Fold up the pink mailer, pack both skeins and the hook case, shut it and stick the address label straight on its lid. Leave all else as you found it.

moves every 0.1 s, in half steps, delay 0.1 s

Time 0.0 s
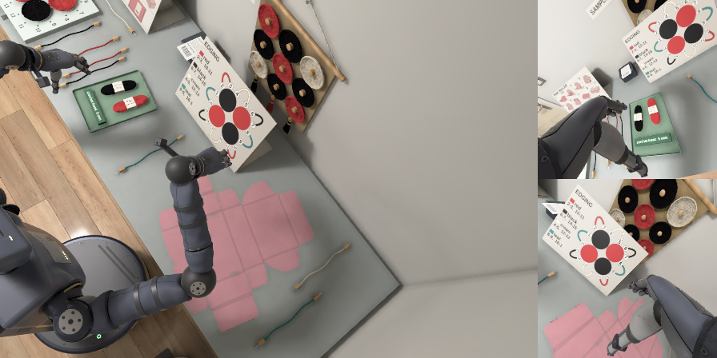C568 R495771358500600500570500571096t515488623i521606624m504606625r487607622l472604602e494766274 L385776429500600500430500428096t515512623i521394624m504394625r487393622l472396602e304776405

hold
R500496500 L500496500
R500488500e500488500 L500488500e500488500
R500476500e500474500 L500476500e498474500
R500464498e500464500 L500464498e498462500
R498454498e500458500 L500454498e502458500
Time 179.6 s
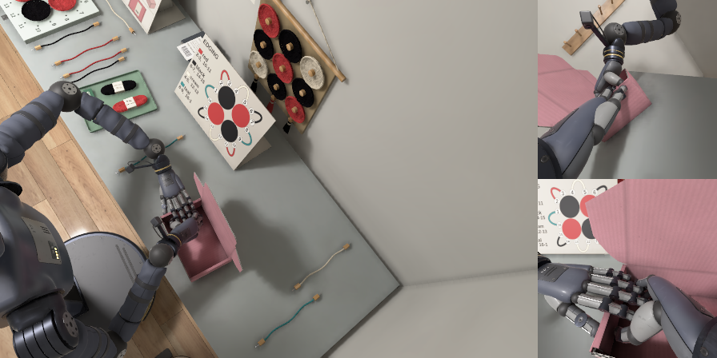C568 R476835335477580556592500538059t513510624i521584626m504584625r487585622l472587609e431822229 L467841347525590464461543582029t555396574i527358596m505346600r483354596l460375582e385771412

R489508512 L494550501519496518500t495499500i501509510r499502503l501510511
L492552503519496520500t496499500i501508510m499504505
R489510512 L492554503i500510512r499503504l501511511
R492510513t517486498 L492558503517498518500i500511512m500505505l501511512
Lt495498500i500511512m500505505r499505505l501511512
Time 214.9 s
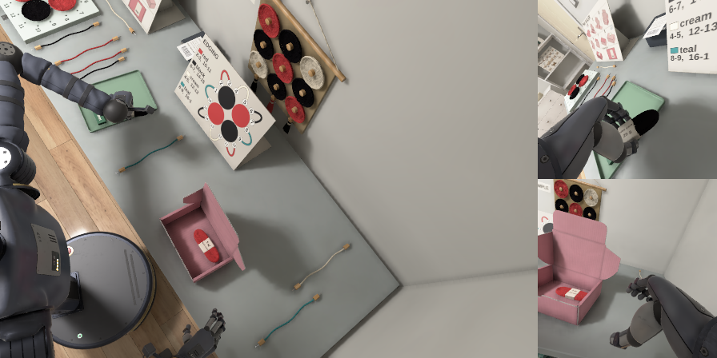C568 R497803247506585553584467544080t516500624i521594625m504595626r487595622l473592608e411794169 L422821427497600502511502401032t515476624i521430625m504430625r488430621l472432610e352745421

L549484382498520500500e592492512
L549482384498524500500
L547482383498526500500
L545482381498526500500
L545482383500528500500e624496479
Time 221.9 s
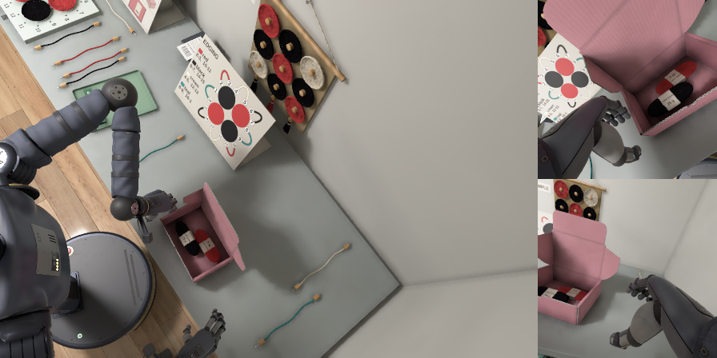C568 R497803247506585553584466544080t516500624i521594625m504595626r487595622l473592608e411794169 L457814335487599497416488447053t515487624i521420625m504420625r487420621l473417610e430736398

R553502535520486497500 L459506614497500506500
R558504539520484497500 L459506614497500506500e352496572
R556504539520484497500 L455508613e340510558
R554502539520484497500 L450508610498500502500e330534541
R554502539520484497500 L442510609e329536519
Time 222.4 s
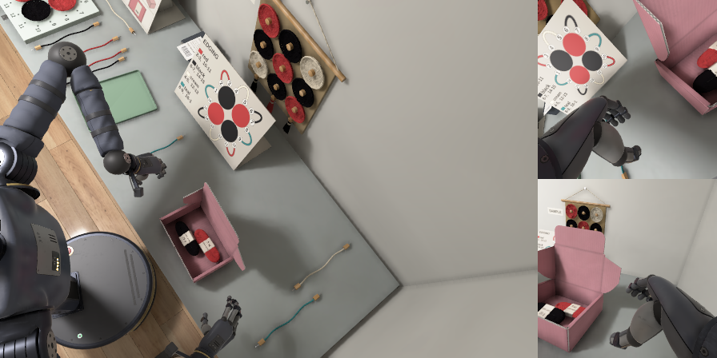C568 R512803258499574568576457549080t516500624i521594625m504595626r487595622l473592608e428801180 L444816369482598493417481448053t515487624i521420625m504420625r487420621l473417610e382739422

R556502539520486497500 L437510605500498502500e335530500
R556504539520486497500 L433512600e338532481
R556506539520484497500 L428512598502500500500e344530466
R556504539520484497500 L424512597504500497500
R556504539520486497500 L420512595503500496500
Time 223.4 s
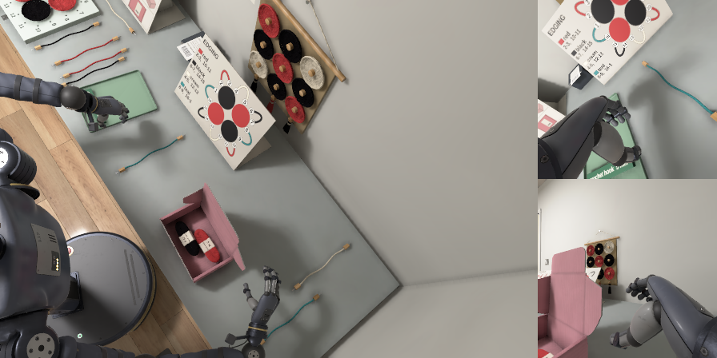C568 R539804280479547586559436549080t516500624i521594625m504595626r487595622l473592608e460800216 L406821420488599496415488449053t515487624i521420625m504420625r487420621l473417610e315747401

L410504585504506487500e457474453
L421502573504504487500e471482466
L441502554503504490500e480502474
L464502533e490506487
Le497502496
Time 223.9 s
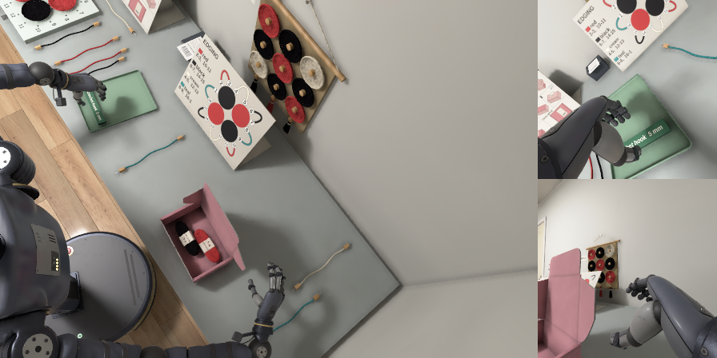C568 R542804282477544587558434548080t516500624i521594625m504595626r487595622l473592608e464797220 L385822441499600499412499453053t515487624i521420625m504420625r487420621l473417610e304743389

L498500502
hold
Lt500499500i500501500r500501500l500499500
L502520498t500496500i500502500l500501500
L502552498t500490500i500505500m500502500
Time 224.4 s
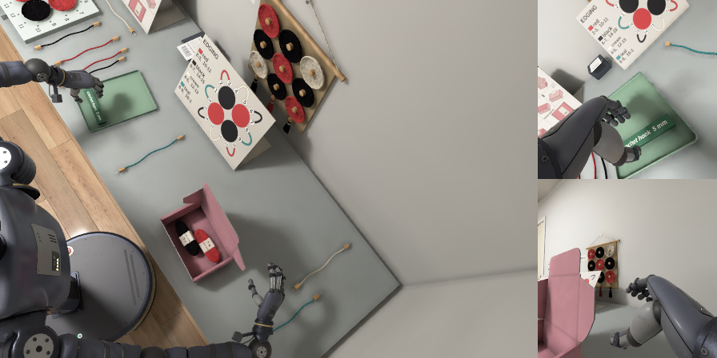C568 R542804281477544587558434548080t516500624i521594625m504595626r487595622l473592608e464797219 L384823443500600500411500453052t515487624i521420625m504420625r487420621l473416610e304744389

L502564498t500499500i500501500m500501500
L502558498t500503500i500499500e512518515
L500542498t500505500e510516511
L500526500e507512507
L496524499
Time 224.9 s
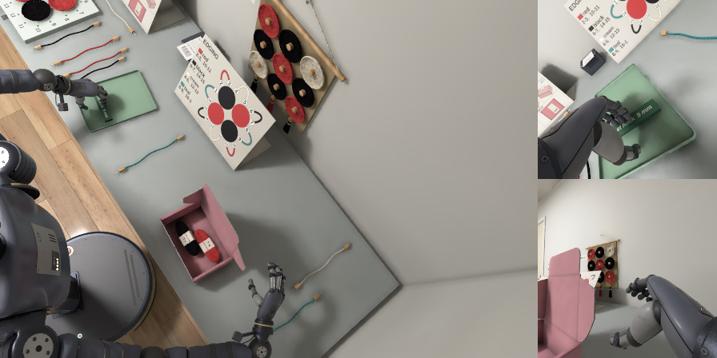C568 R542804281477544587558434548080t516500624i521594625m504595626r487595622l473592608e464797220 L384835442501600500411501453048t515485624i521423625m504422625r487420621l473418610e307747393

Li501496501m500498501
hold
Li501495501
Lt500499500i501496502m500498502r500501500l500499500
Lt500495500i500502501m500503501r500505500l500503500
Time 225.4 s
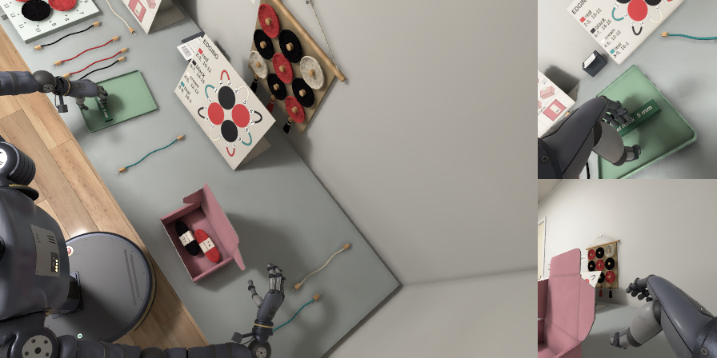C568 R542804281477543587558434548080t516500624i521594625m504595626r487595622l473592608e464796220 L385836442502600501412503453048t515485624i521424624m504422624r487420621l473418610e307748392

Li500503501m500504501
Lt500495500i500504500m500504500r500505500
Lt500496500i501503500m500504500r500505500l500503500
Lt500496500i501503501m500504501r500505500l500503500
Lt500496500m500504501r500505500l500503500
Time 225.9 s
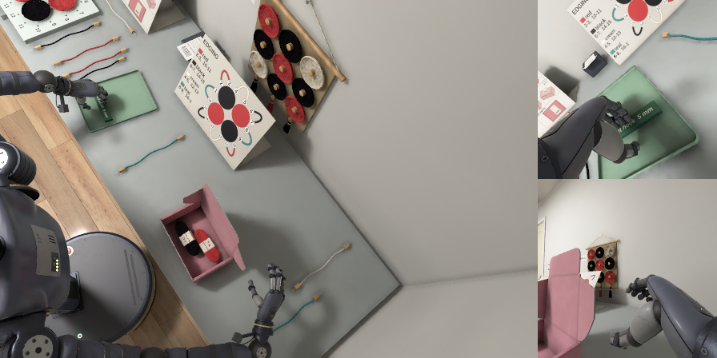C568 R542804281477543587558434548080t516500624i521594625m504595626r487595622l473592608e464797220 L385836443503600502412503453038t515479624i521427624m504426625r487428621l473422610e307748393

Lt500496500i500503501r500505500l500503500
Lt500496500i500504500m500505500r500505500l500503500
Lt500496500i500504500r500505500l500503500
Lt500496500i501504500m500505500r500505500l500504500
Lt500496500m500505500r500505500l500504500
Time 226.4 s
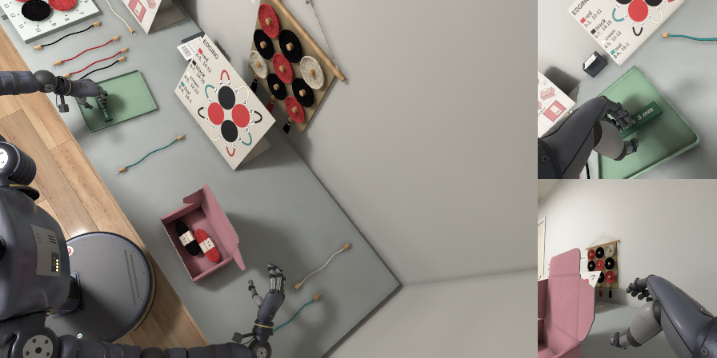C568 R542804281477543587558434548080t516500624i521594625m504595626r487595622l473592608e464796220 L386835443503600502412503453029t515474624i520429625m504430625r487435621l473426610e307748393

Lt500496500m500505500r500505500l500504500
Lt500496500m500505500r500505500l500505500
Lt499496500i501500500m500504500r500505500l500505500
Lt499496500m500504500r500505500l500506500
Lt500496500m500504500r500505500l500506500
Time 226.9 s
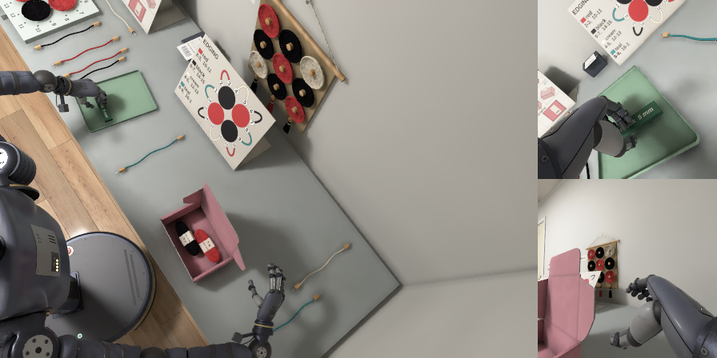C568 R542804281477543587558434548080t516500624i521594625m504595626r487595622l473592608e464797220 L386835443503600502412503453021t515468624i521428625m504437625r487443622l473434610e307748393

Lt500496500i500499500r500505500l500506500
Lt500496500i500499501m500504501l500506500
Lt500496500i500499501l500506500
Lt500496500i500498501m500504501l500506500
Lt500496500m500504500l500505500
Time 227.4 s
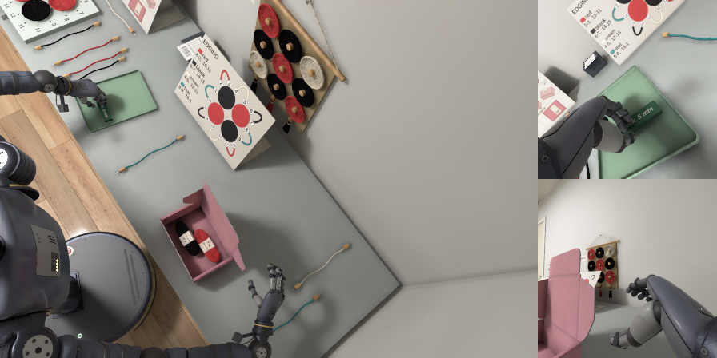C568 R542804281477543587558434548080t516500624i521594625m504595626r487595622l473592608e464796220 L385835443502600502412503453013t515462624i521428625m504441625r487449622l472443610e307748393

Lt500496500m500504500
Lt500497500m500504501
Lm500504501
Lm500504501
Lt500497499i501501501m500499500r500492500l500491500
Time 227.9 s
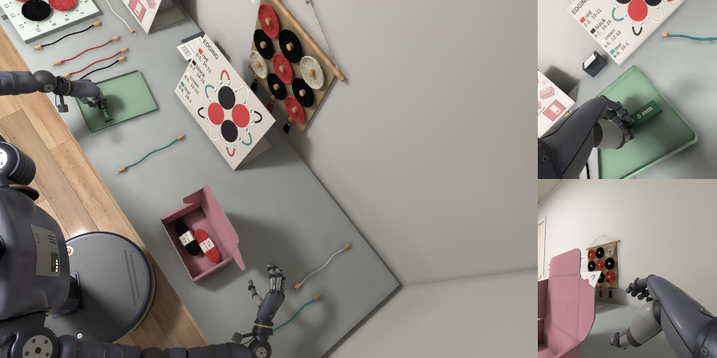C568 R542804281477543587558434548080t516500624i521594625m504595626r487595622l473592608e464796220 L385835442503600501412503453006t515457624i520426625m504447625r487449622l472447610e307748392

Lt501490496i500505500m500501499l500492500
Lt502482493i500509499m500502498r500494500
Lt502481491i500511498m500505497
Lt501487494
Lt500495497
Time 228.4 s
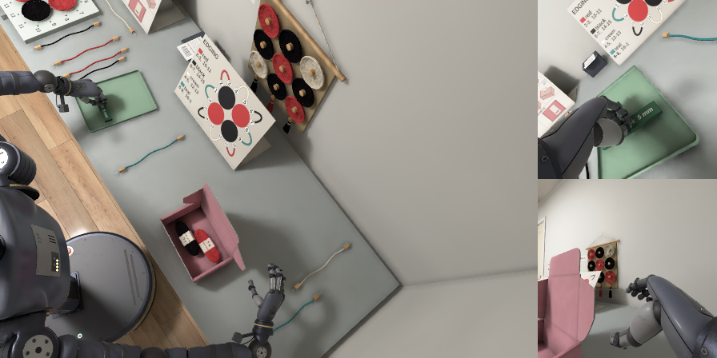C568 R542804281477544587558434548080t516500624i521594625m504595626r487595622l473592608e464797220 L386836443503600501412503453000t517439617i520429624m504451623r487441622l472439610e307748393

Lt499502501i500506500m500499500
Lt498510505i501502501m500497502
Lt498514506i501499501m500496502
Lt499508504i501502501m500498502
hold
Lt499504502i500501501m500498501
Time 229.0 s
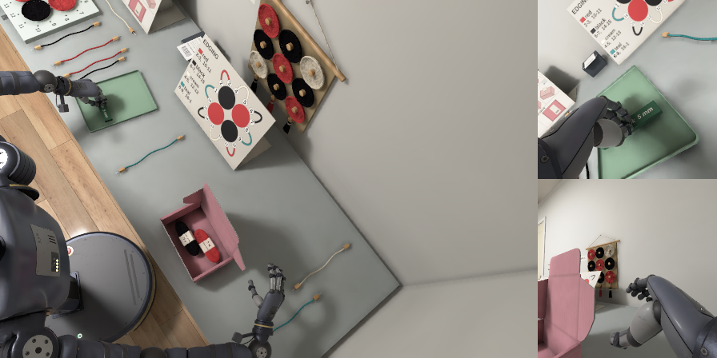C568 R542804281477543587558434548080t516500624i521594625m504595626r487595622l473592608e464796220 L385835443503600501412503453000t517448622i521427625m504449625r487441622l472439610e307748393

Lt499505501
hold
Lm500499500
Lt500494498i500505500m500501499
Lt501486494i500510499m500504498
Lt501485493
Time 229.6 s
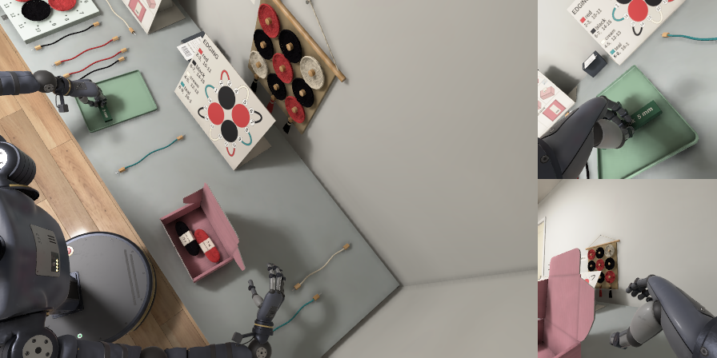C568 R542804281477543587558434548080t516500624i521594625m504595626r487595622l473592608e464796220 L385835443503600501412503453000t517451622i520427625m504448624r487441622l472439610e307748393

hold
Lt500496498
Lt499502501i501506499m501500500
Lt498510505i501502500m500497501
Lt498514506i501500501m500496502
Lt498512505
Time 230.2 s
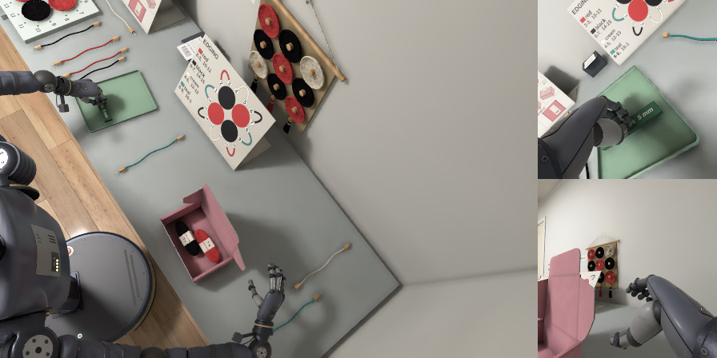C568 R542804281477544587558434548080t516500624i521594625m504595626r487595622l473592608e464797220 L386836443503600501412503453000t517441618i520429624m504451623r487441622l472439610e307748393

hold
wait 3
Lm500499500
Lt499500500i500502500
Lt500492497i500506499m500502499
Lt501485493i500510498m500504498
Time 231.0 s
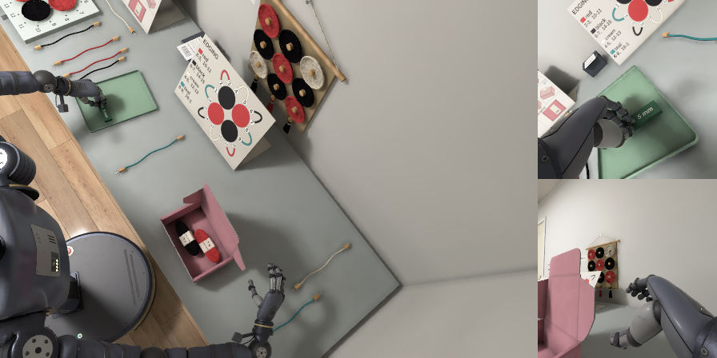C568 R542804281477543587558434548080t516500624i521594625m504595626r487595622l473592608e464796220 L385836443503600501412503453000t517451622i521427625m504448624r487441622l472439610e307748392

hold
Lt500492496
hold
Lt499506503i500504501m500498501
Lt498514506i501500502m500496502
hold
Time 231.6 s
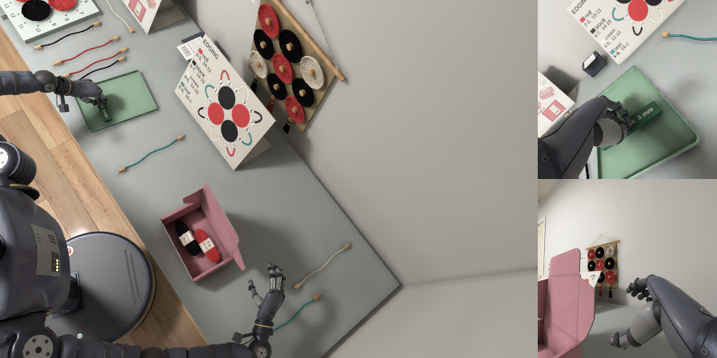C568 R542804281477544587558434548080t516500624i521594625m504595626r487595622l473592608e464796220 L386836443503600501412503453000t517440618i520429624m504451623r487441622l472439610e307748393

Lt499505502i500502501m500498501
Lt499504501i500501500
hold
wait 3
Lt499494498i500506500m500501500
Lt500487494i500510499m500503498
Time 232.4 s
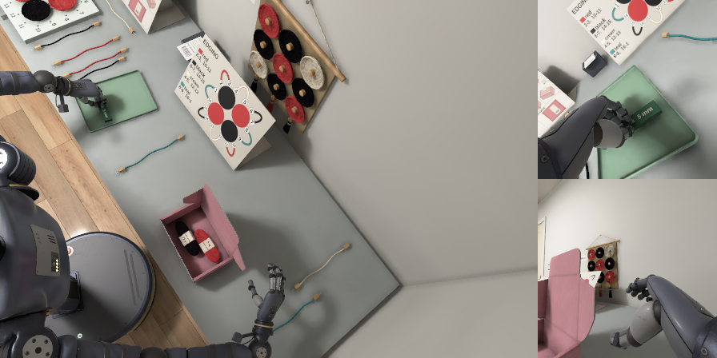C568 R542804281477543587558434548080t516500624i521594625m504595626r487595622l473592608e464796220 L385836442503600501412503453000t517450622i520427624m504449624r487441622l472439610e307748393

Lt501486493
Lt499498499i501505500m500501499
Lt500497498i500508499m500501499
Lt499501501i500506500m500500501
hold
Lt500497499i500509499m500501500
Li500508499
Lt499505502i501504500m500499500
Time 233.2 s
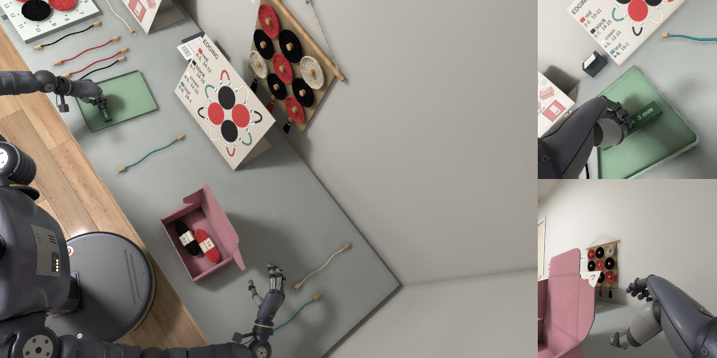C568 R542804281477543587558434548080t516500624i521594625m504595626r487595622l473592608e464796220 L386836443503600501412503453000t517440618i520429624m504451623r487441622l472439610e307748393

L487510496t499509503i501502500m500496501r500498500l500498500
L487490496t498524507i501497501m500489502r500489501l499490501
L494474501t498538506i500492501m499472503r500480500l498482500
L509466507500502502500t498539504i500490501m500477502r501484500l500484500
L515474508t499526500m500480500r500488499l501487499
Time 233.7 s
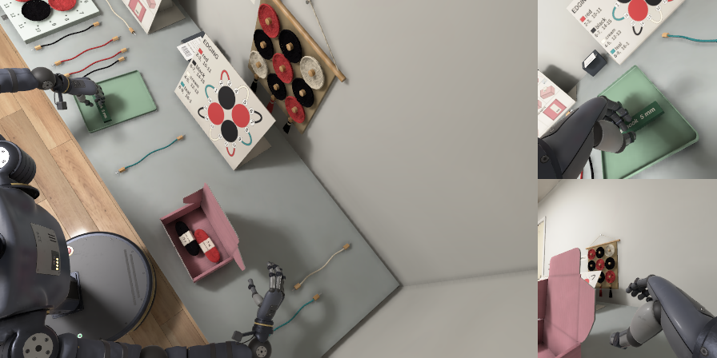C568 R542804282477544587558434548080t516500624i521594625m504595626r487595622l473592608e464797220 L384832443500600500411500453026t515469625i521424625m503432626r487427622l471426610e306746392

L519486510500502500500r500494500l502493499
L518496512500502500500
L514500512500502500500r500498500
L511500507
hold
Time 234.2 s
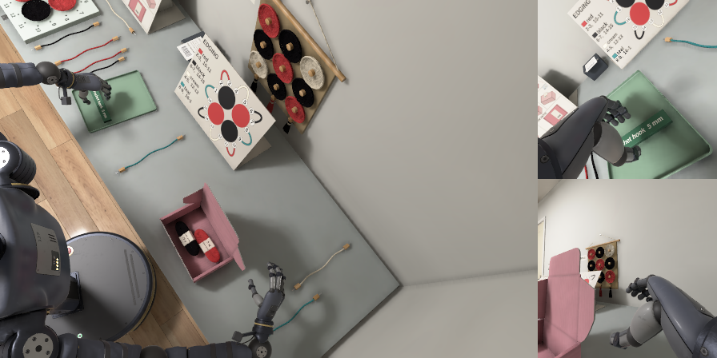C568 R542804282477544587558434548080t516500624i521594625m504595626r487595622l473592608e464797220 L389829445500600500411500455054t515487624i521419625m504419626r487418622l473417609e309745395

hold
hold
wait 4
L498500500
hold
hold
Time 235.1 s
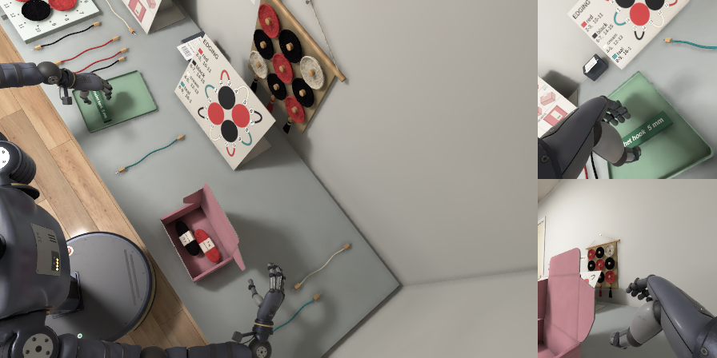C568 R542804281477544587558434548080t516500624i521594625m504595626r487595622l473592608e464797220 L389829445500600500411500455054t515487624i521419625m504419626r487418622l473417609e309745395

hold
L498524500500498500500
L498546500500496500500e512512513
L498544502e512518511
L500528500
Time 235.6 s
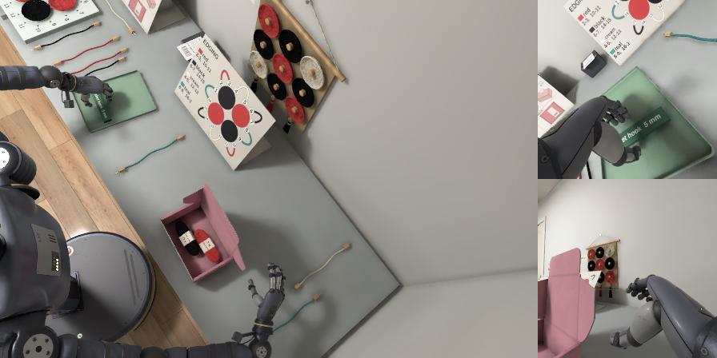C568 R542804282477544587558434548080t516500624i521594625m504595626r487595622l473592608e464797219 L389837446500600500411500454054t515487624i521419625m504419626r487418622l473417609e311748397

L498512500
L498504498
hold
hold
Lt500495500i500504500m500505500r500504500l500504500
L500500500t500494500i500505500r500505500l500505500
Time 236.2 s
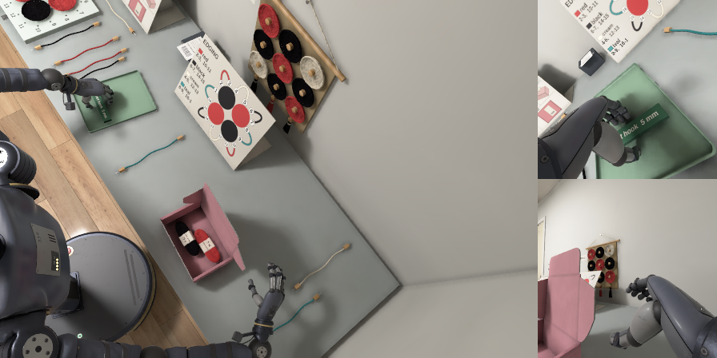C568 R542804282477544587558434548080t516500624i521594625m504595626r487595622l473592608e464796220 L389838446500600500411500454054t515487624i521419625m504419625r487418622l473417609e311748397

Li500505500m500505500r500505500l500505500
Lt500496500i500505500m500505500r500505500l500505500
Lt500496500i500505500m500505500r500505500l500505500
Li500505500m500505500r500505500l500505500
Lt500496500i500505500m500505500r500505500l500505500
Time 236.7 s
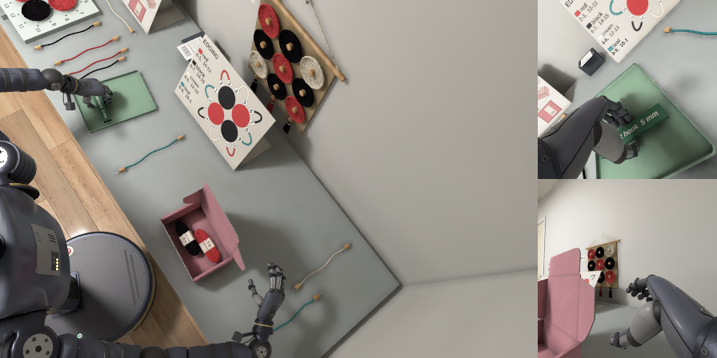C568 R542804282477544587558434548080t516500624i521594625m504595626r487595622l473592608e464796220 L389838446500600500411500454039t515481624i521427625m504427625r488426622l473424609e311748397

Lt500496500i500505500m500505500r500505500l500505500
Lt500496500i500505500m500505500r500505500l500505500
Lt500496500i500505500m500506500r500505500l500505500
Lt500501500i500506500m500506500r500505500l500505500
Lt500495499i500502499m500501499r500506500l500505500
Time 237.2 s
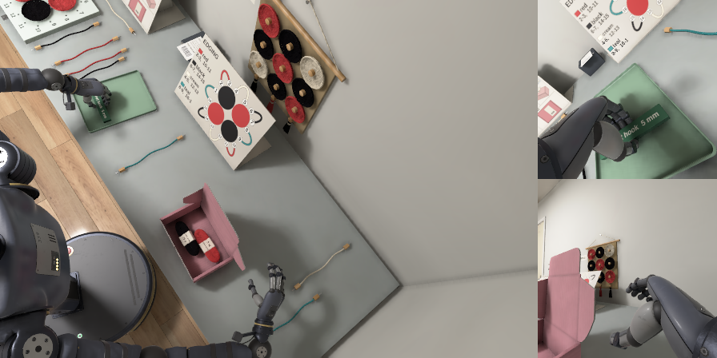C568 R542804282477544587558434548080t516500624i521594625m504595626r487595622l473592608e464796220 L389838446500600500411500454028t515476625i521433626m504434626r488433622l473432609e311748397

Lt501486496i500505498m500502498
Lt502477494i500507497m501502498r500503499
Lt502477493i500510497m501504498r500504499
Lt501479494i499511497m500505498l500501500
Lt500480494
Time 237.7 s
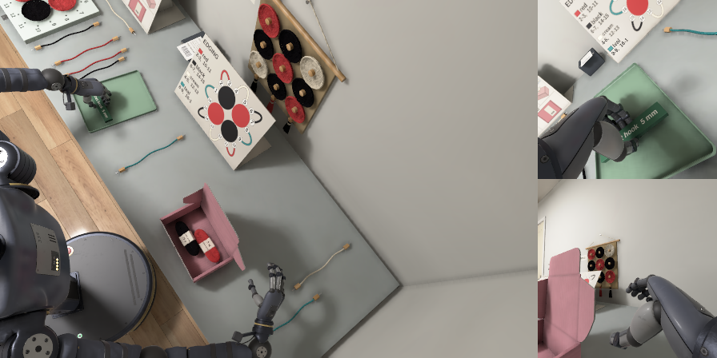C568 R542804282477544587558434548080t516500624i521594625m504595626r487595622l473592608e464796220 L389838446500600500411500454025t516474624i521434625m504435625r487436622l473437609e311748397

Li499512496r501505498
hold
L500498500
L500486500
L500470500t499480494i500512497m501505499r500503499
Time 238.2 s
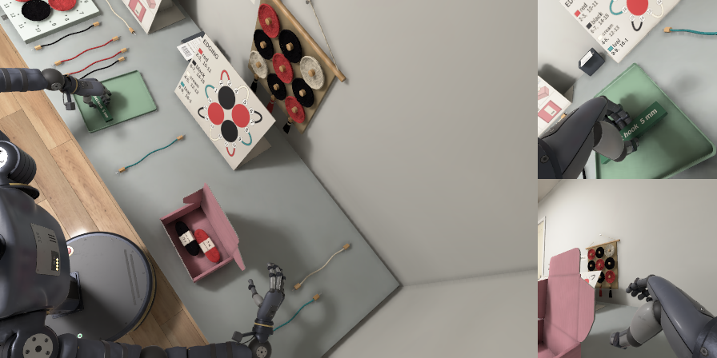C568 R542804282477544587558434548080t516500624i521594625m504595626r487595622l473592608e464796220 L389838446500600500411500454025t516474624i520434625m503435625r488437622l472438609e311748397

L500450498
L505436493498500502500
L535450459495498511500e503476506
L566474423492496517500e523488523
L580486405492494517500e533504534
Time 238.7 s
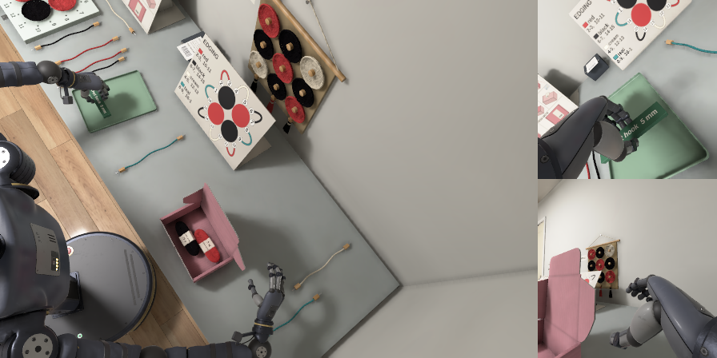C568 R542804281477544587558434548080t516500624i521594625m504595626r487595622l473592608e464797220 L393825439495600498412495453025t516474624i521434625m504435625r487437622l472438609e311743397

L580488403494494515500t498480494e542510541
L575492399496496513500e553512547
L575492397497498508500e563510552
R500500500 L575490399e576510552
L575490399498498502500
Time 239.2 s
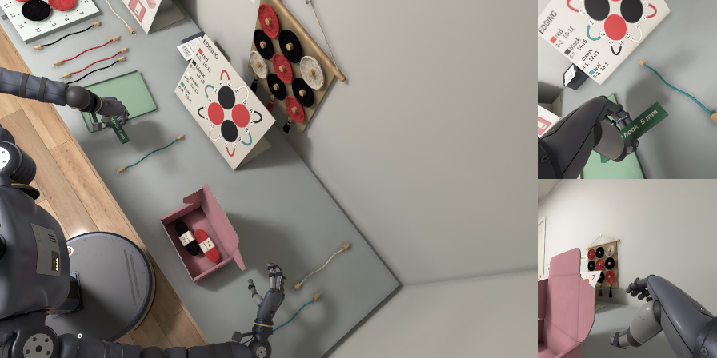C568 R542804282477544587558434548080t516500624i521594625m504595626r487595622l473592608e464797219 L412823415484599494415483450025t515474624i521434625m504435625r487437622l472438609e322745407

L575490399498500502500
L573488399
L573484399496500501500
L571482398
L567480394
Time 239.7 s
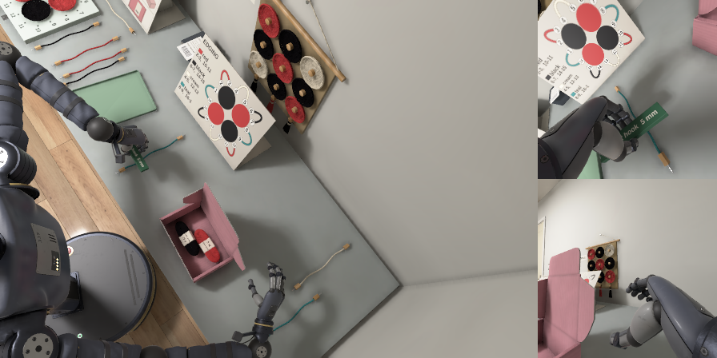C568 R542804282477544587558434548080t516500624i521594625m504595626r487595622l473592608e464797220 L434819384482598492415481451025t515474624i521434625m504435625r487437622l472438609e364743423

Re500502500 L562480393e671484493
L556480390500498500500e672480473
L552478388502496498500
L549480384503496494500
L547484383505496493500e653502419
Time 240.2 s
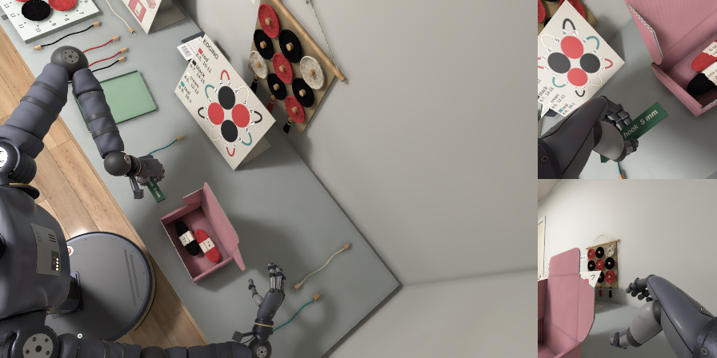C568 R542804282477544587558434548080t516500624i521594625m504595626r487595622l473592608e464796220 L449814357483598492416482449025t515474624i521434625m504435625r487437622l472438609e400740418

L549488384505496491500e642500400
L556490388507496489500t497480494r501505498e625506391
L567496394506498487500e603512391
L578502407504500487500e579510399
L595506429503502490500e556508418
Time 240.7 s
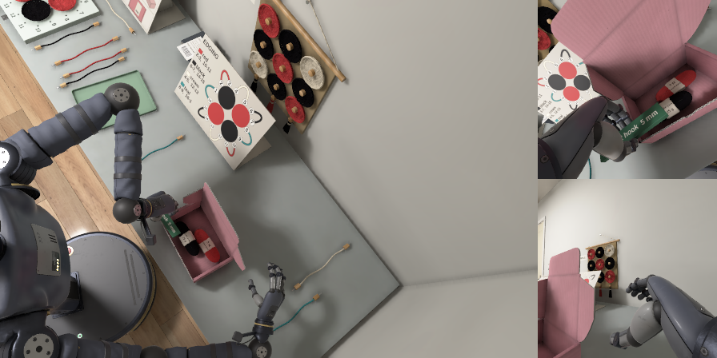C568 R542804281477544587558434548080t516500624i521594625m504595626r487595622l473592608e464797220 L464811327492600498417492445025t515474624i521435625m504435625r487436622l472438609e436741391

L604508450503504490500e540506434
L591510470501504492500
L569508485499504494500
L536504495
L510500501
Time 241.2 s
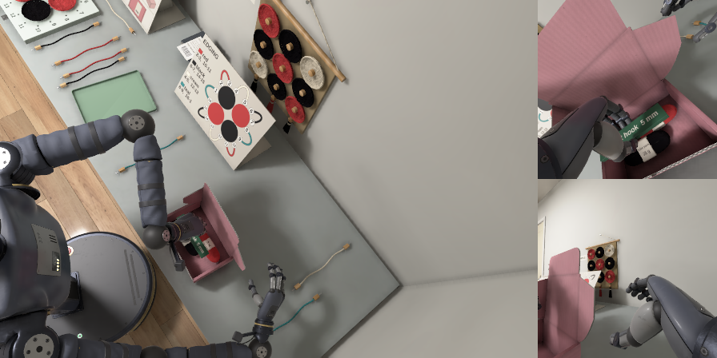C568 R542804281477544587558434548080t516500624i521594625m504595626r487595622l473592608e464797220 L488814313499600500415499447025t514474624i521435625m504435625r488436622l472438609e446744375

hold
L500500502
L500504502t499480494i500511497r501504499
L502524500
L502546498
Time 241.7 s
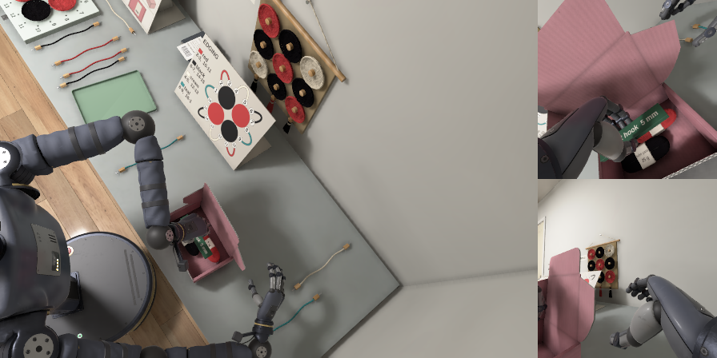C568 R542804282477544587558434548080t516500624i521594625m504595626r487595622l473592608e464797220 L490814313500600499415500447025t514474624i521435625m504435625r488436622l472438609e446744375

L502560498e504532485
L500564498500502500500e502530488
L500556500
L498546500
L498530500
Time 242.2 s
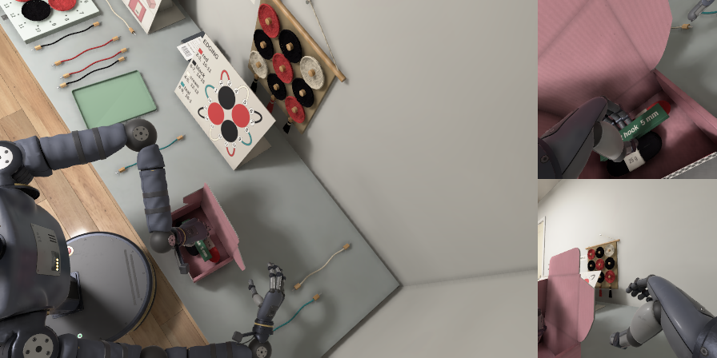C568 R542804281477544587558434548080t516500624i521594625m504595626r487595622l473592608e464796220 L490830313500600500415500448025t514474624i521435625m504435625r488436622l472438609e447753372

L498522500
Lt500480494r500505498
hold
hold
hold
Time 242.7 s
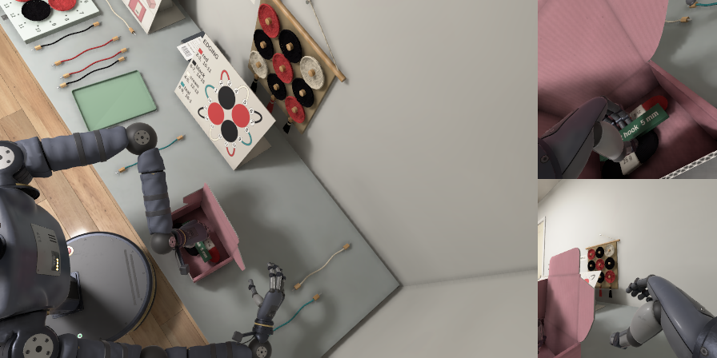C568 R542804282477544587558434548080t516500624i521594625m504595626r487595622l473592608e464797220 L490834313500600500415500448025t514474624i521435625m504435625r488436622l472438609e446755372

hold
hold
Lt500490498i500505499m500502499r500502499
L498500502t500501500i500501500m500501500r500501500
Lt500502500i500499500m500499500r500499500l500498500
R501500504 L500502500t500502500i500497500m500497500r500497500l500497500
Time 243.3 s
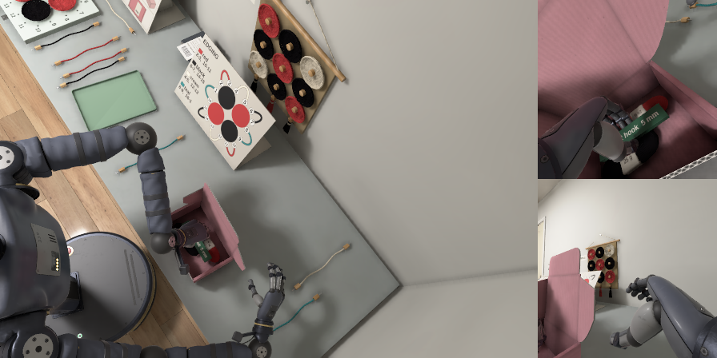C568 R542804282477544587558434548080t516500624i521594625m504595626r487595622l473592608e464797220 L490834313500600500415500448027t515476624i521434626m504435626r488436622l472438609e446755372

R505502522501504504500 L498510498t500502500i500496500m500495500r500495500l500495500
R508504541501506508500 L496518499t500506500i500491500m500491500r500490500l500489500
R497506553 L496522499l500488500
R487504552 L496526501t500507500i500491500m500493500l500490500
R488504534500502500500 Lt501506500m500495500
